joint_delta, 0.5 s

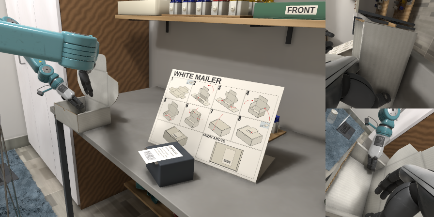R joints 82 36 -87 105 73 -55 -9, 478 -68 957, 15 -12 -98, 25 97 -8, 40, tips 15 19 124, 21 75 125, 4 74 125. L joints 89 38 -131 99 -30 -14 67, 504 124 830, 59 -2 -81, -2 100 -4, 3, tips 18 -39 123, 21 -57 124, 5 -57 124. Torso joints 336. Base. Camera 27 -1091 1269, 60 73 -33, 77 -63 2

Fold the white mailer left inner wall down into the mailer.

R610569511578473296651500t500500500i500500500 L500499499499501500501497t503464479i499524488m500511495
